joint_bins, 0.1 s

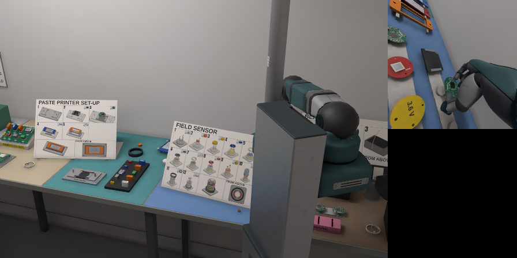R joints -83 88 55 -1 -10, 137 699 852, 11 2 -99, -2 100 2, 27, tips 16 19 107, 16 76 108, 6 44 69. Torso joints 858. Base. Camera -624 -925 1835, 24 87 -43, 96 -27 -1

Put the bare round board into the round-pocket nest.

128 115 140 129 128 32 128 128 128 128 128 128 128 128 128 128 128 128 128
